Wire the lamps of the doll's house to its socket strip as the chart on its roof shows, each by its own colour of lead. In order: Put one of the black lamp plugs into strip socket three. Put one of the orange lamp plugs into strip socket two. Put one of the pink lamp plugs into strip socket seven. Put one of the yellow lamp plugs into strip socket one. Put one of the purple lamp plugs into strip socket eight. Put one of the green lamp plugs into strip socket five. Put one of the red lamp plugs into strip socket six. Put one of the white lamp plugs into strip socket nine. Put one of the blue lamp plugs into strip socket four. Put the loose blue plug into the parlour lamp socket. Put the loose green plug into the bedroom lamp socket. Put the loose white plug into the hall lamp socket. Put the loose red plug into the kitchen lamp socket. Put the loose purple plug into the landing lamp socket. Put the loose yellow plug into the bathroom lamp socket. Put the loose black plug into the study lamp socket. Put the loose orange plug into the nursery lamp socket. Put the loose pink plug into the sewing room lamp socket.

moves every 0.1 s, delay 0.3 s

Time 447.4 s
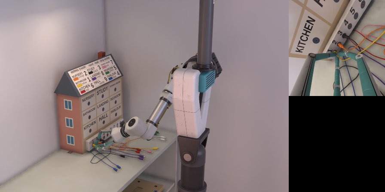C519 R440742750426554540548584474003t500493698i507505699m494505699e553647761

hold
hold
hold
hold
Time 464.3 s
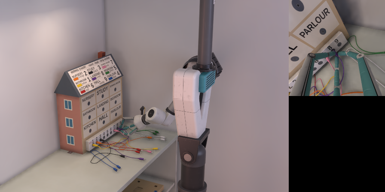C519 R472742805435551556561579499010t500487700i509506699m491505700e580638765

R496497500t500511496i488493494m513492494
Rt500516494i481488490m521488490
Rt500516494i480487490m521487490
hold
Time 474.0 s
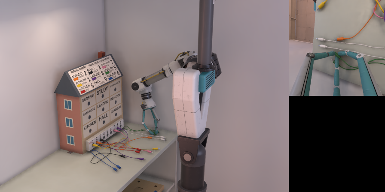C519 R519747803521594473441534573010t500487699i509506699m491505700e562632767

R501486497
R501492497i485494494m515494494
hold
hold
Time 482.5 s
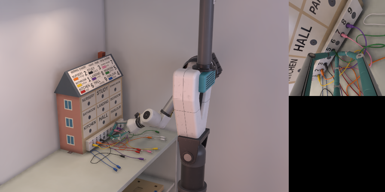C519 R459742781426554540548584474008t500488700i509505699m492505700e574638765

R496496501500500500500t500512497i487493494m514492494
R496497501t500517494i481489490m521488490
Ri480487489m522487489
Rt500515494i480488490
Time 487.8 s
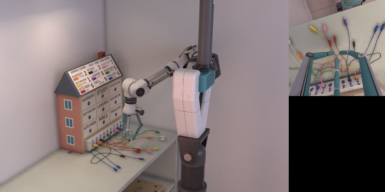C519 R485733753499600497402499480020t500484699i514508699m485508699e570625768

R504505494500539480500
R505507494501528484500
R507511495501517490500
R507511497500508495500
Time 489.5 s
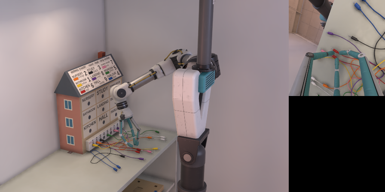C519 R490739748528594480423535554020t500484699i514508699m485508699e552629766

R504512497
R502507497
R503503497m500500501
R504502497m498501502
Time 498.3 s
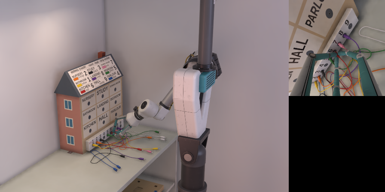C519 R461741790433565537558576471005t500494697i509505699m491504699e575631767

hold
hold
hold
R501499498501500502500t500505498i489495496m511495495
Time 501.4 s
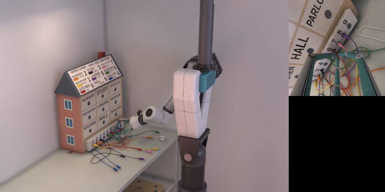C519 R463742789427555541549584476003t500492698i507505699m494505699e577636766

R491495503
R491496503
R496498501
R500499499
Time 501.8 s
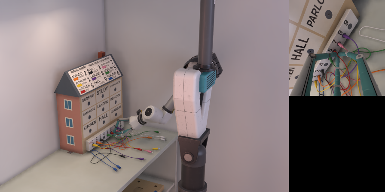C519 R462741789427555540550583476003t500493698i507506699m495506699e576636766

R501499499
hold
R500499499
hold
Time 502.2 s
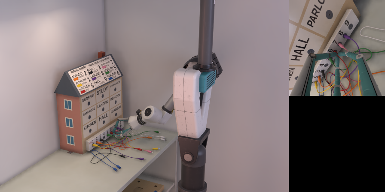C519 R461741790427555541549584476003t500493698i507506699m494505699e576636766

hold
Rt500511496i482489492m518488491
Rt500503499i492494496m508494496
Rt500495501i503500499m496501499
Rt500492501i507503500m492503500
Rt500492502i507503501m492504501
Rt500495501
R505496496t500499500m498501500
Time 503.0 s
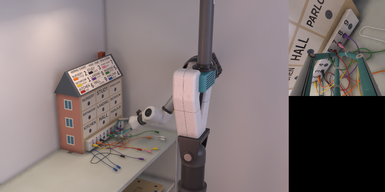C519 R462742790427554541549584476006t500490698i508505699m493505699e576637766

R512494492t500501500i500501500
R525492489499501500500t500501500
R538489487
R545486488491506501500m501500500
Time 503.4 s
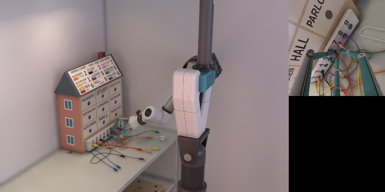C519 R462741790427554541549584476021t500483700i514508700m486508700e576637766

R545484491479513501500i500499500
R538485495468522501500
R531487498463527500500
R525489500462531499500
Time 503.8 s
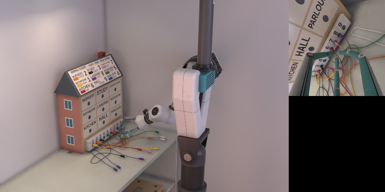C519 R473739786428556541548583472020t500484700i514509699m486508699e586633765

R523490501463534499500
R523491501464537498500
R524492502466539496500
R524493502468540494500
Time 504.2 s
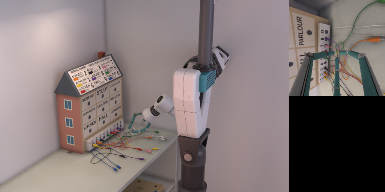C519 R485736785437569536535566434019t500484700i514508699m487508699e598625764

R523494502469541493500
R522495502472543491500
R522495502474545490500
R521496503477546488500
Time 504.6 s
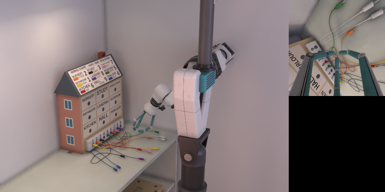C519 R495734786455586526492525403019t500484700i514508699m487508699e603620762

R520496504479547487500
R519497505482547486500e478499508
R518498506485548485500e473499508
R517499506488548483500
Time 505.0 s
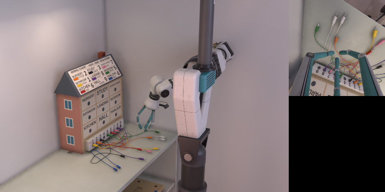C519 R504733787476596514443497418019t500484700i514508699m487508699e602619763

R517500506490549481500
R516502506493549480500
R515503506496549479500
R514505506498544479500
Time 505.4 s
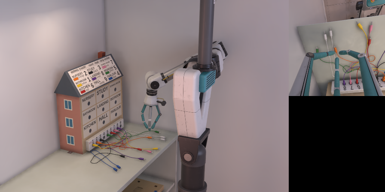C519 R512733789497600502406498465019t500484700i514508699m487508699e594619765

R515506506500538481500e463506504
R514508506501527485500
R514510505502516491500
R512510503501507496500
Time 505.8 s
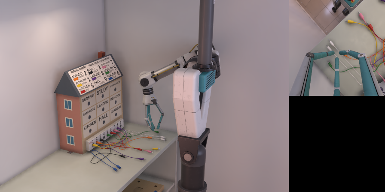C519 R518734790517598490403518516019t500484700i514508699m487508699e582621768

R508507501
R504504500
hold
hold
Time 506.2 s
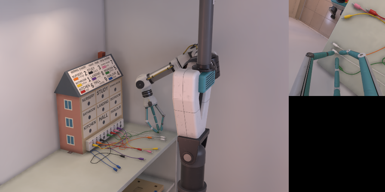C519 R524738792529594483417533545019t500484700i514508699m487508699e575622768

hold
hold
hold
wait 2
R505506497500500499500
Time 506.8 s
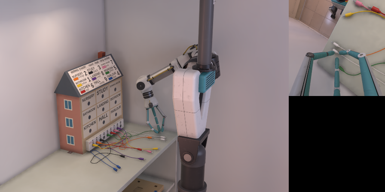C519 R525740793529594483418534546019t500484700i514508699m487508699e575623768

R509514496501499499500
R510519495
R508517496
R505511497
R503506498
R502502497
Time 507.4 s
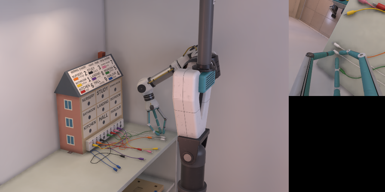C519 R528744792530594484418534545019t500484700i514508699m487508699e575624768

R502500497
R503499496
R504499497
hold
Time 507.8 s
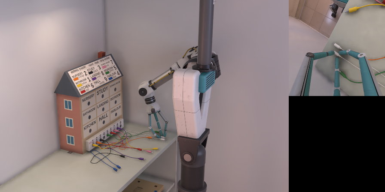C519 R529747792530594484418534545019t500484700i514508699m487508699e575625768

hold
hold
R501499497500496500500i498499500m502498500
R501499496500492500500i496498500m503497500
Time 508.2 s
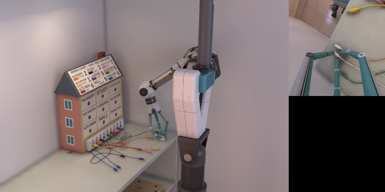C519 R530747791530594484417534545019t500484699i514508699m487508699e576625768

R501499496500492500500i496498500m504497500
R501499497i496498500m504498500
Ri495498500m500501500
R502499498t500504499i496498498m504498498
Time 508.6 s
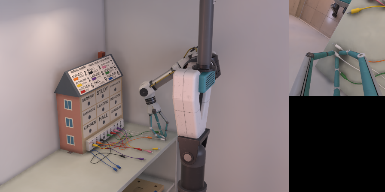C519 R530747791531594485416534542016t500484699i512507699m488507699e576625768

R502497498t500508497i491495496m509495496
R502496498t500510497i489494495m513493495
R501492498t500506498i491495496m510494496
R501489498t500504499i490495496
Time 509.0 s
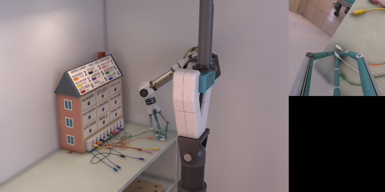C519 R530747790532594486414534538013t500485699i509505700m489506699e576625768

R501485498m510496496
R502484498i489496496
R502487498
Rm511497496
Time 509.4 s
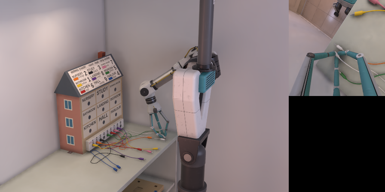C519 R530746790531594487414534538009t500488698i509504699m490504699e577624768

Ri488496496
Rm512497496
Ri488497496
R501497498
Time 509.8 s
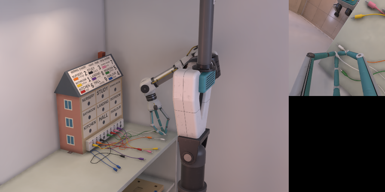C519 R531742790531594487414534538009t500488698i509504699m491504699e580623768

R501489498m511497497
R500479498
R498465499500496502500t500502500
R496455499499491504500m512497496
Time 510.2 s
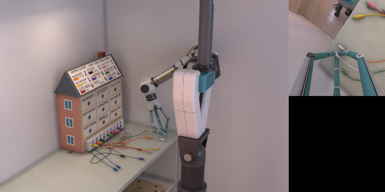C519 R531741790531594486414534538009t500488698i509505699m491505699e580623768

R493450499499480509500
R491452499499470512500i488497496m512498496
R490459500501460513500
R488467500503455513500
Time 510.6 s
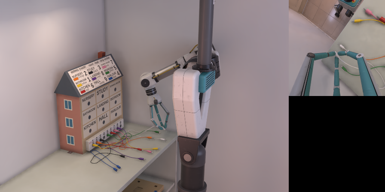C519 R530731790530595488412532534009t500488698i509505699m491505699e585620767

R486474500506452510500
R484479500509451506500t500501500i488498496
R483485500514451502500t500502499i487497495m513497495
R482490500519451500500t500501500i488498496m511497496
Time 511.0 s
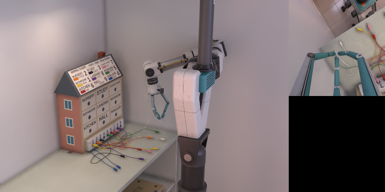C519 R525717791518598499402518493009t500488698i509505699m491505699e596617765

R482496499524451499500t500502499i487497495m513497495
R482500499529451499500t500503499i486496495m514496495
R482505500532452499500i485496495
R482508501533454500500i486497495
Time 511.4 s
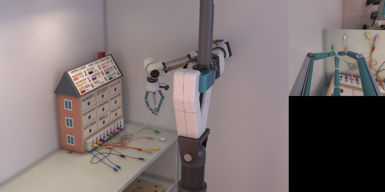C519 R519711794507597522422519440009t500488698i509505699m491505699e601617763

R483512502532455501500m514497495
R483516503530456501500
R484519505526457500500
R484522506523458497500
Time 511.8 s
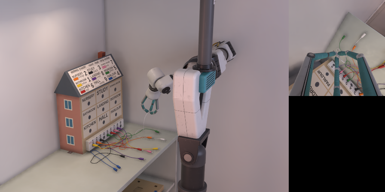C519 R511712797486583554466548419009t500489698i509505699m491505699e606618762

R485523507520460493500
R484524508519463489500
R484524509520466484500
R482525510522469482500t500502500
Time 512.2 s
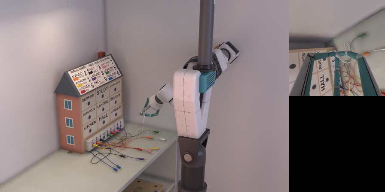C519 R502717800455563563508573433009t500489698i509505699m491505699e608619760

R479529510526472482500i486498495e468515510
R476532510527476485500e458519511
R473533512522484490500
R472532512513491495500
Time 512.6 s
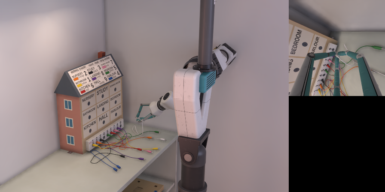C519 R495725802440558555545582464009t500489698i509505699m491505699e605622762

R476525510
R481515508m514498495
R488506505
R493502502
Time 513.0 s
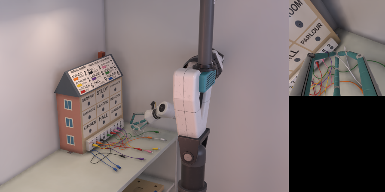C519 R486738807435552555562579498009t500489699i509505699m491505699e589629765

R497499501
Rt500501499m514497495
hold
hold
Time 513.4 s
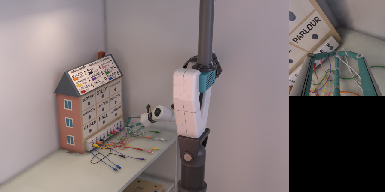C519 R480742810435552555562579500009t500489699i509505699m491506699e583633766

hold
hold
hold
hold
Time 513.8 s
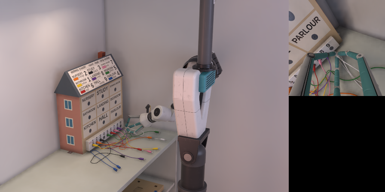C519 R480742810435552555562578500009t500489698i509505699m491506699e582633766

hold
R498497499499501496500t500506498i478493491m521493491
R496496500497502493500t500509497i475492489m523492489
R494494500496502491500m524492489e499496501
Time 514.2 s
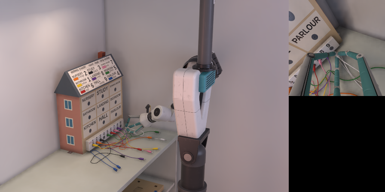C519 R480742810435552555562579500009t500489698i509505699m491506699e582633766

R494495500496502491500t500507498m523493490e499495501
R495496500497501494500i477494490m522493491e499500500
R494497501e497502500
R494498502i476494490e495502500
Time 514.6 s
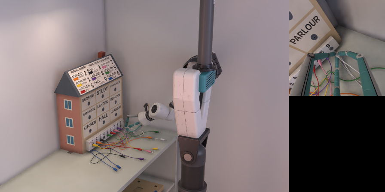C519 R479742811439557555567574496007t500490697i509505699m492505698e582632766

R492498503t500506498m522494491
R492497503
R491497503
R492497502
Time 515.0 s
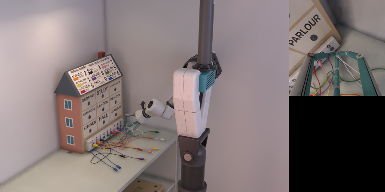C519 R477742811443562554571570494007t500490698i509505699m492505698e581632766

R492497502t500512496i480488491m519488492
R493497502
R494497502
R497499500m520489491
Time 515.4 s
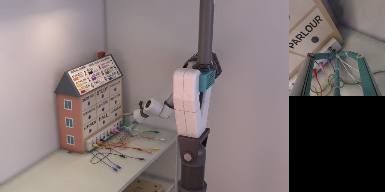C519 R474742813443562554571570494007t500491697i508506699m491506698e579632766

R500499499
hold
hold
hold
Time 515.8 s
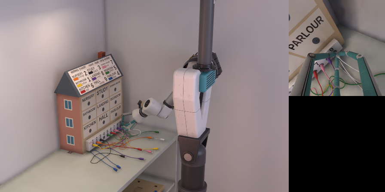C519 R473741813443562554571570494006t500492697i509505699m491505699e578632766

R501499499501500502500t500509497i482489492m518490492
R504500498503499504500t500502499i491495496m509495496
R507502496505499508500t500495502i501501500m499501500
R510503495506499510500t500493502i505503501m495503501
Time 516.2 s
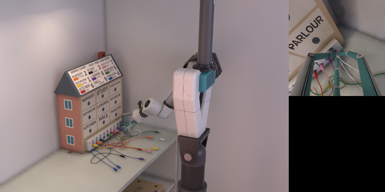C519 R473742813443562554571570494007t500492697i509505699m491505699e578632766

R509502495504499509500t500494502i505504501m495504501
hold
Rt500499500i501501500m499501500
Rt500501500
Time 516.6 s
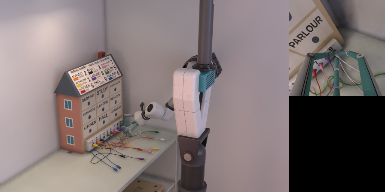C519 R475742813438555556565576498013t500486699i511506699m489505699e580635766

hold
Rt500503500i497498500m502499500
R501498498t500506500i495497500m504498500
R502499498t500506500m504498500
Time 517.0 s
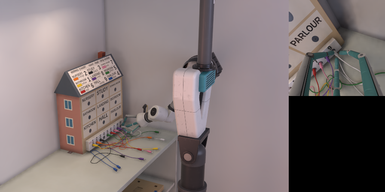C519 R476742813435551556562579499020t500483700i514508700m486508699e581636765

Rt500501500i495497500m504498500
R501499498i495497500m504498500
R500498499t500500499i495497500m504498500
R499497499i499500499m504498500
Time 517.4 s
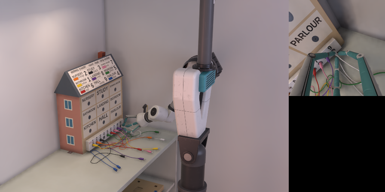C519 R476742813435551556562579500011t500488700i510506700m489506699e581636765

R497496499t500505499i495498498m503498499
R495496500t500511496i488493494m511494495
Rt500513495i483490493m515491493
Rt500513495i482489492m516490492
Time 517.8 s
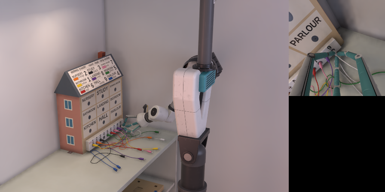C519 R476742813435551556562579499008t500486700i507504700m492504700e581636765

Rt500513495i480487491m518488491
Rt500515495i478486490m520487491
hold
hold
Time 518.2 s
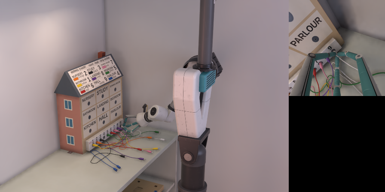C519 R476742813435551556562579499004t500491698i506505699m493505699e581636765

R497496499m520487490
R496496499
R494495500
R493495501
R492495502
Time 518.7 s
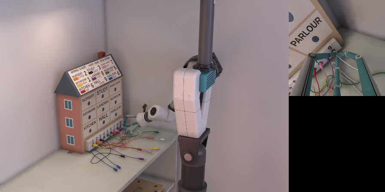C519 R476742813435551556562578499004t500491698i506505699m493505699e581636765

R491496502
R490496502
hold
R494497501
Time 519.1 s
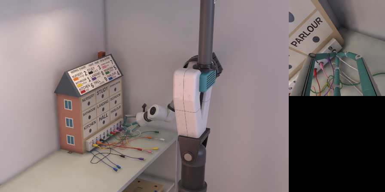C519 R475742813436552556562578499004t500492698i506506699m493505699e581636765

R497498500
hold
R497498500
hold
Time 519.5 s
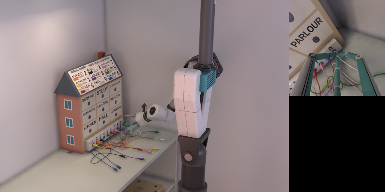C519 R475742813436552556562578499004t500493698i505506699m493506699e580636765

hold
R497497500
R496496500
R495495500
R493495501
